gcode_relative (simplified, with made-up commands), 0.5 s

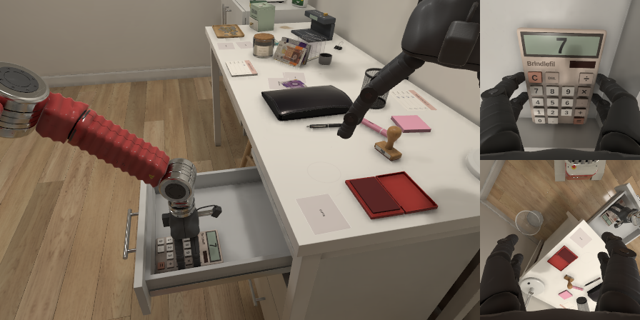R 551 -196 1002, 0 0 -100, 0 100 0, 126, tips 18 -74 147, 18 74 147, -18 74 147, -18 -74 147. L 563 199 510, 0 0 -100, -71 -71 0, 107, tips 18 62 148, 18 -61 147, -18 -61 147, -18 62 147. Camera 204 -191 1191, 67 43 -60, 55 -83 1

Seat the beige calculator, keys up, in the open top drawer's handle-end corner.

T2 G91 G1 X-0.4 Y0.5 Z-3.7 A0.0 B0.0 C0.0 S117.4
T2 M100 (thumb) 0.0 13.1 -1.5
T2 M100 (index) 0.0 -19.7 -2.2
T2 M100 (middle) 0.0 -22.4 -1.8
T2 M100 (ring) 0.0 23.4 -2.0
